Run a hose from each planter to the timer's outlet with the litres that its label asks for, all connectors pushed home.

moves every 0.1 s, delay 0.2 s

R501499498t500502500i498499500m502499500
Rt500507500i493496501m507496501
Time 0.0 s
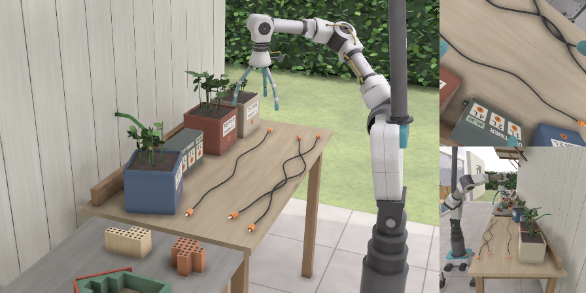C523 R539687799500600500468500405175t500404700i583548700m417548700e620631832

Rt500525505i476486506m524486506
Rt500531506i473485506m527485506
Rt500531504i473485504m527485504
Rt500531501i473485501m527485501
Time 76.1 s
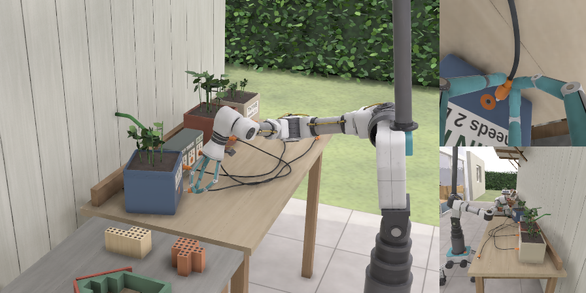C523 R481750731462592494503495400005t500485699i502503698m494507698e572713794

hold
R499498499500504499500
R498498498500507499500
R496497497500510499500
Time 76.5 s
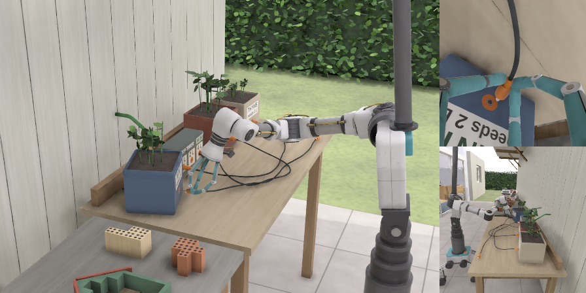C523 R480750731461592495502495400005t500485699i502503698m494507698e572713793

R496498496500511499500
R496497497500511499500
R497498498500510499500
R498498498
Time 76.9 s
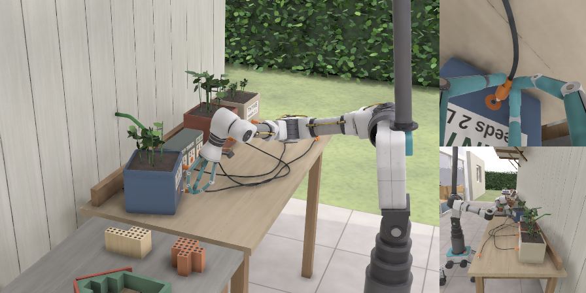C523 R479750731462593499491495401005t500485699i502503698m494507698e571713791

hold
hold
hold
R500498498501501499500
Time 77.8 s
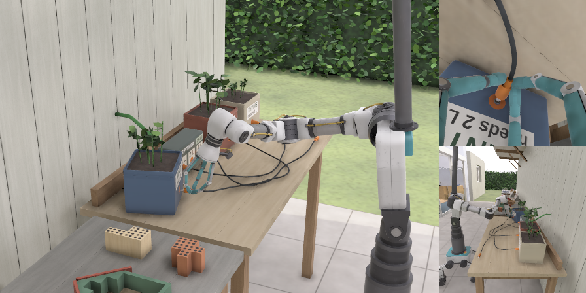C523 R478750731464593503483496402005t500485699i502503698m495507697e568712787

R494498499
Rt500515495i485491492m508490495
Rt500517494i483490491m510489494
R498499499
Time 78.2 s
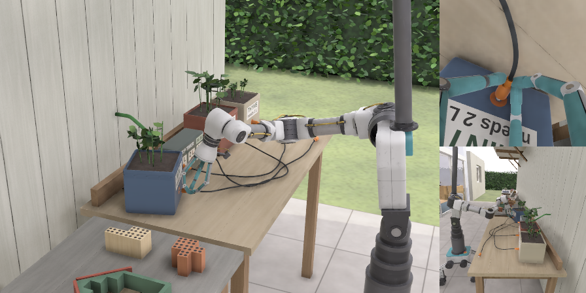C523 R476750731464593503482496402004t500485699i503502698m499506696e568711786

hold
hold
R495499498
R491499497
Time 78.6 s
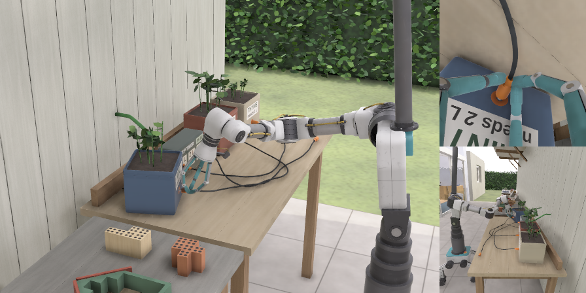C523 R475749731464593503482496402004t500484699i504502698m498507696e567711785

R489498497
R488497498
R486497498
R484498499
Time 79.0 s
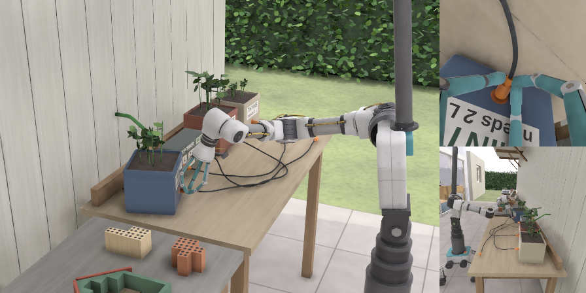C523 R474749731465593503482496402005t500484699i504501698m498506696e567710784

hold
hold
hold
hold
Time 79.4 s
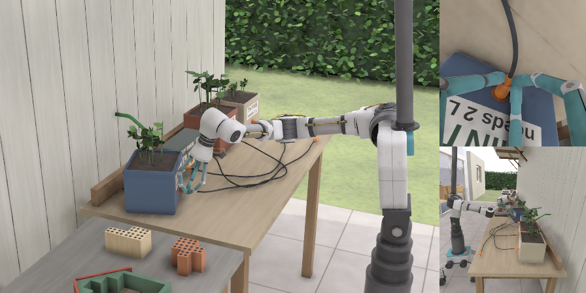C523 R473750731466594503481497402005t500483699i505501698m500505695e566709782

R493497499
R497498499
R501498499
R504498499
R504498498
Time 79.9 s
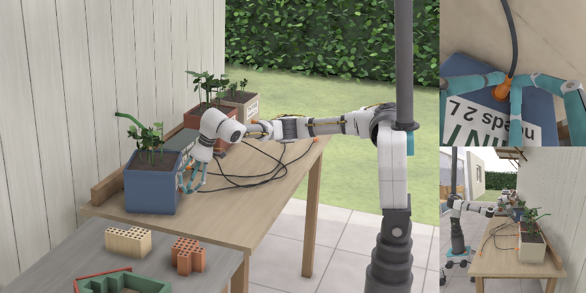C523 R473750731465594503481496402005t500483699i505500698m499505695e566709782

hold
R503498498
hold
Rm510489495
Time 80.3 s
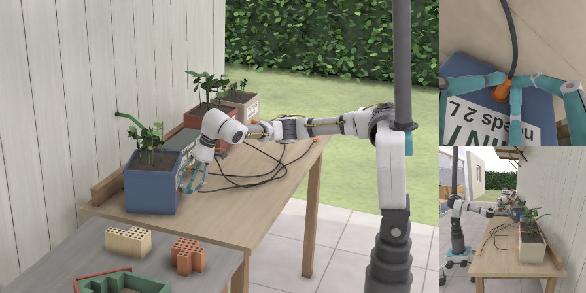C523 R473750731464593503482496402004t500484699i504501698m499506695e567710784

hold
R500498498
R497498497
R495498497
R492498497
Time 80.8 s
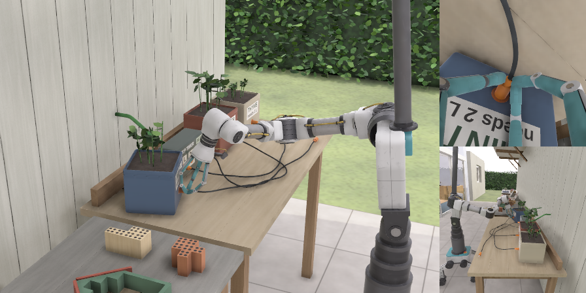C523 R473750731464593503482496402004t500484699i503501698m498506696e567710784

R489498497
R487498498
R486498498
hold
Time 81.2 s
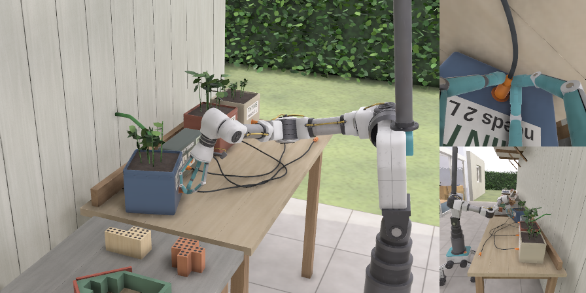C523 R473750731465594503482496402005t500483699i504501698m499506695e566710783

hold
hold
R486498498
R486497498
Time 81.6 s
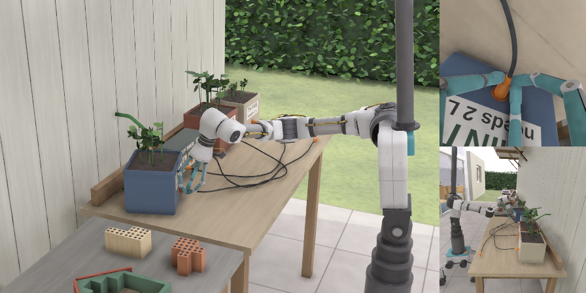C523 R472750731466594504481497402005t500482699i505500698m499505695e565709781

R486497497
R486497497
hold
hold
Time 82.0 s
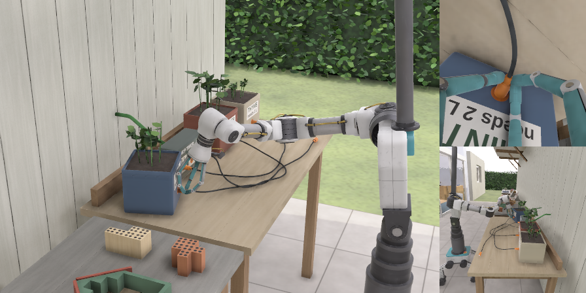C523 R471750730466594504481497402005t500482699i505500698m499505695e565709780

hold
hold
hold
hold
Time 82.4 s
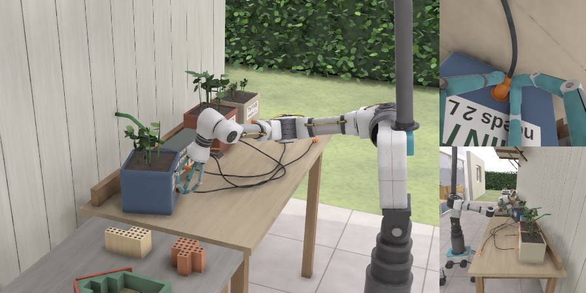C523 R470750730465594504481497402005t500482699i504500698m499505695e565708779

hold
hold
hold
hold
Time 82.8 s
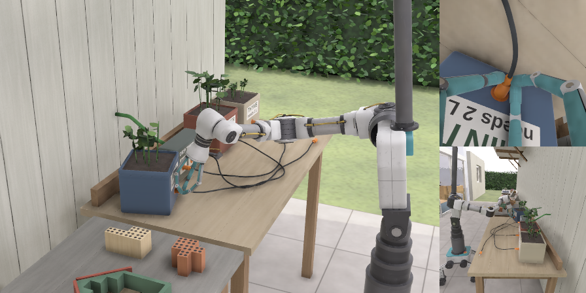C523 R469750730465594503481496402005t500483699i504500698m499505695e564708779

hold
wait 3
R500497499
R503498499
R505498499
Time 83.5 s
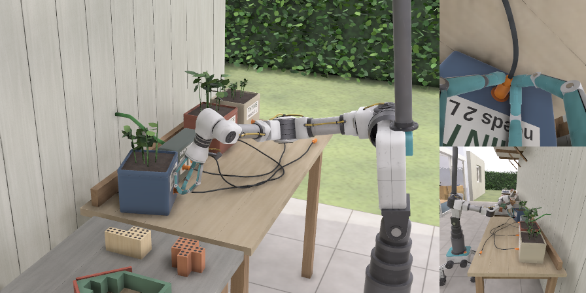C523 R468750730464593503482496402004t500483699i504501698m499506696e565708780

R506498499
R506498499i482490491
hold
hold
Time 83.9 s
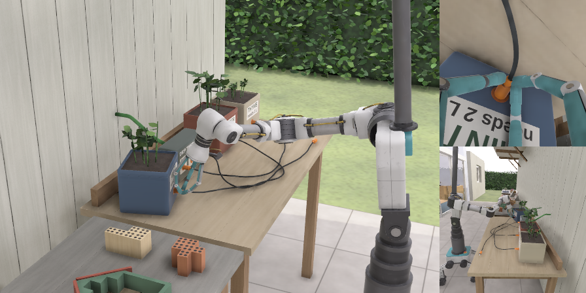C523 R469750730464593503482496402004t500484699i503502698m498506696e565709781

hold
hold
hold
hold
hold
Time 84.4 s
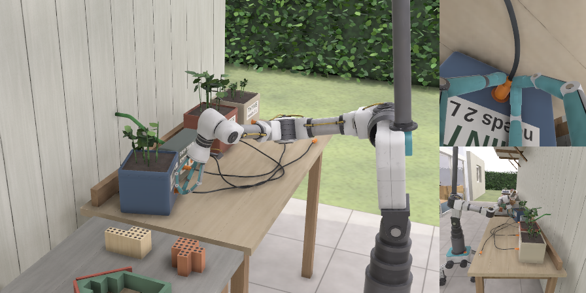C523 R469750730464593503482496402004t500484699i503502698m498506696e565709781

R503499500t500515495i485491492m509490496
Rt500508498i496498497m500495500
R503499501t500499500i509505500m489501502
Rt500497501i513507501m486503503
Rt500496501i513506502m488502503
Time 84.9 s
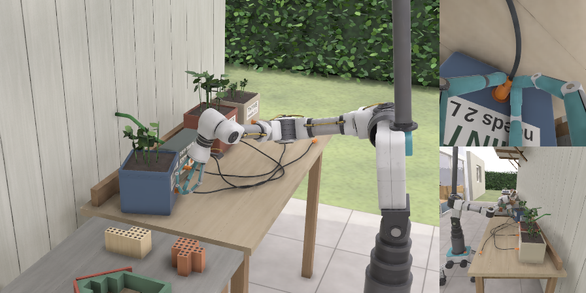C523 R470750730464593503482496402006t500484699i504503698m496507697e566709782

Ri506503501m492501502
Rt500499500m493500501
hold
R503493499t500497500i503502500m490502501
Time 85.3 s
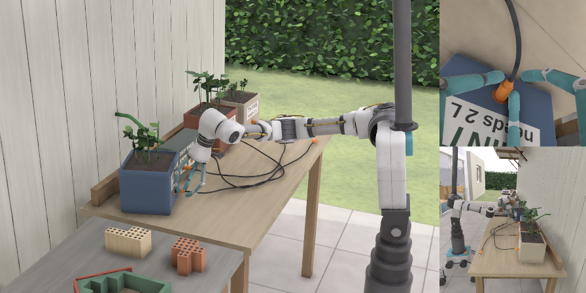C523 R470750730464593503482496402024t500481700i517509700m486510699e566710782

R508483499m489502501
R517471503500502500500m489502501
R529463510500505500500m492502501e506488520
R539467521500509500500m500501500e512486533
R545477533500513500500m505500500e520479547
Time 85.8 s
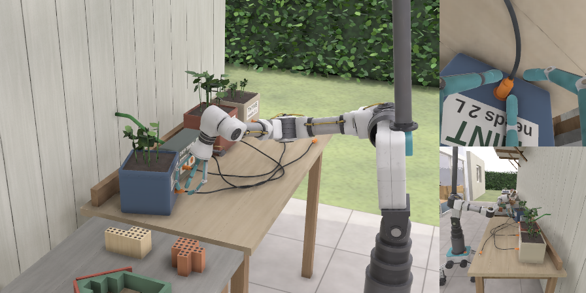C523 R472745731464593503482496402034t500478700i520511700m477511700e566708783

R548489542500515499500m506499499e527478554
R550496546500517499500e532476556
R550500547500517499500e535476553
R549502547500518499500e537478549
